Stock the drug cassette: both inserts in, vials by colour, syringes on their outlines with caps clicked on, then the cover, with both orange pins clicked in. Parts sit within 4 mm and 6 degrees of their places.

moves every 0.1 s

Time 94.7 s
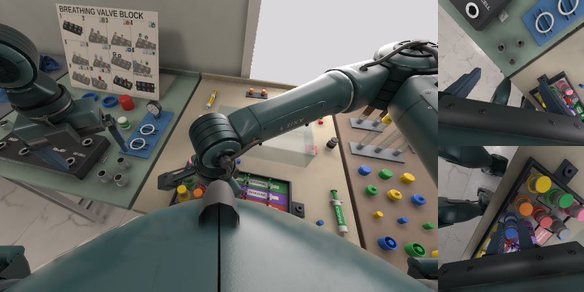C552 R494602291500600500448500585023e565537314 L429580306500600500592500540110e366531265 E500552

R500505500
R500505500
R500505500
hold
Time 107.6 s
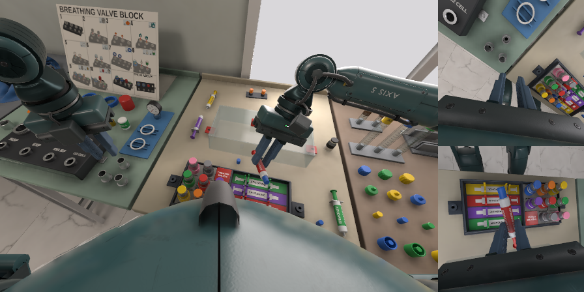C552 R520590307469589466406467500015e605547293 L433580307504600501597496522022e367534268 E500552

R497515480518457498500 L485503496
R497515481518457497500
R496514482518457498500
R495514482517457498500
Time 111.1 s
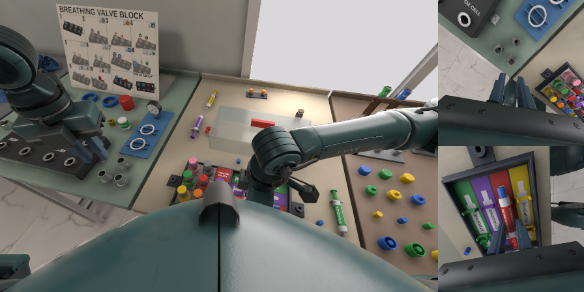C552 R517609292499600500476500403023e592552302 L429580306501600500597499523022e366534265 E500552

hold
R500501499
hold
R500500500
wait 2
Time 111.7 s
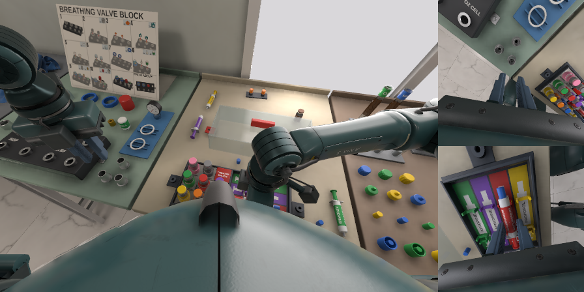C552 R517609292499600500476500403022e592552302 L429580306501600501597499523022e366534265 E500552

R500488500500501500500
R503475502500503500500
R515466510500514500500
R530465518499527500500
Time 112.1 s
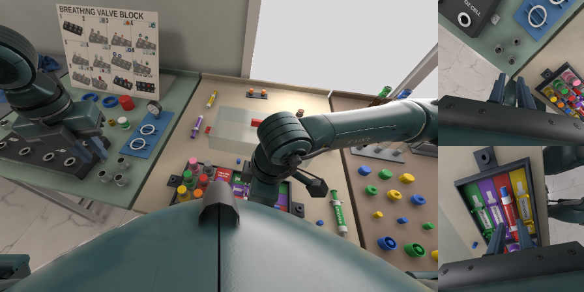C552 R519600293499600500468500405022e595547302 L430580306501600501597499523022e366534265 E500552

R543469523499538500500
R550476524499543499500
R555479522499546499500
R556480517500545499500
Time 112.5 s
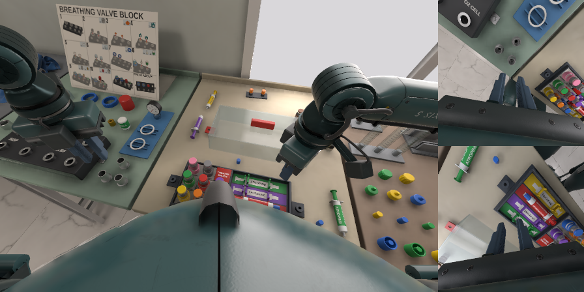C552 R539589302499600500420499440022e613540286 L429580306501600500597499523022e366534265 E500552

R554480511500543499500
R548482507500538499500
R536487505500528499500
R523492503500518500500
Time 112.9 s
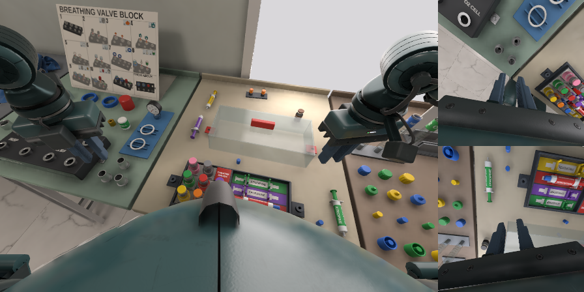C552 R557582306500600500401500487022e624537269 L429580306501600501597499523022e366534265 E500552

R511496501500509500500
R504499500
hold
hold
B500500499
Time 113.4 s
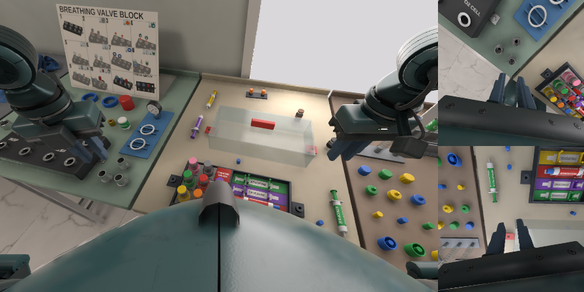C552 R562580306499600500400499499022e625536266 L429580306501600500597499523022e366534265 E500552

B500500493
B500500481
B500500467
B500500454
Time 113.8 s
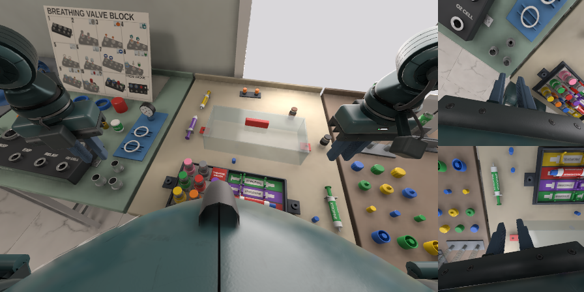C552 R562580306500600500400500498022e625536266 L430580306501600501597499523022e366534265 E500552

B500500443
B500500434
B500500428
B500500423
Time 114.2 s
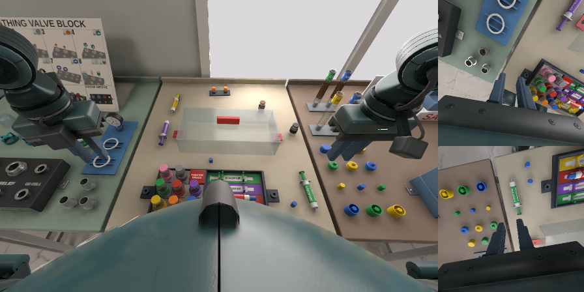C552 R562580306500600500400500498022e625536266 L429580306501600500597499523022e366534265 E500552

B500500423
B500500425
B500500429
B500500435
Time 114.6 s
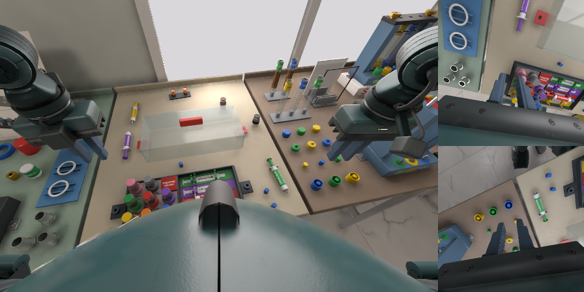C552 R562580306499600500400499498022e626536263 L429580306501600500597499523022e367534269 E500552

B500500444
B500500456
B500500469
B500500483
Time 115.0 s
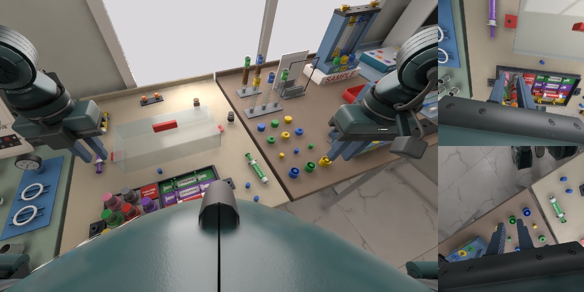C552 R562580306499600500400499498022e625536266 L429580306500600500597499523022e366534265 E500552

hold
hold
hold
hold
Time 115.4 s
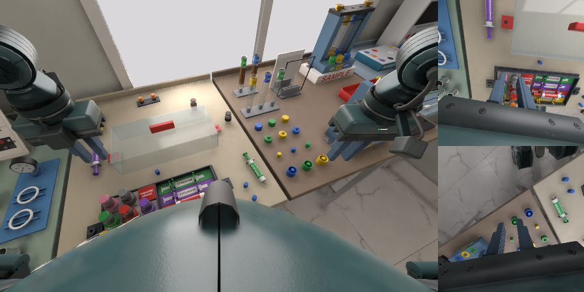C552 R562580306500600500400500498022e625536266 L429580306501600500597499523022e366534265 E500552

hold
R490505498500494500506 L493505505500499500510
R478512496500487500500 L485512511500498500500
R465520493500480500500 L476520519500496500500
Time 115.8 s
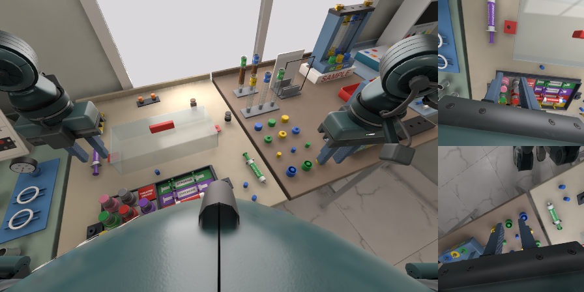C552 R556584305500600500401500486028e623537270 L425584309501600500597499525032e365535264 E500552

R455525490500474500500 L470526525500495500500
R449528488500470500500 L465530528500494501500
R447529486500468500500 L463531529500494501500
R449528486500469500500e459517543 L464530528500495500500
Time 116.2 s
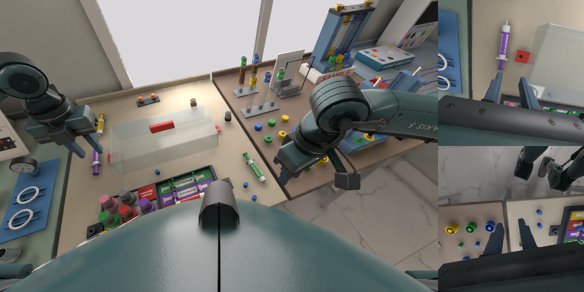C552 R535595300500600500416500445028e611544287 L411596321500600500594500533032e365538261 E500552

R453526486500472500500e460515537 L467527525500495500500
R464520488500478501500 L475520520500496501500
R476513492500486501500 L484513513
R489506496500493501500 L493506507501499500500
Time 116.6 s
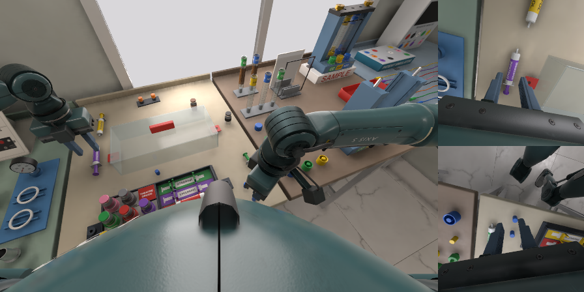C552 R521603296500600500435500424028e597550299 L402604329500600499593500537032e365540263 E500552

L498502502
R500500500
R500500500500500500500
R500500500
R500501500 L500501501500500500496
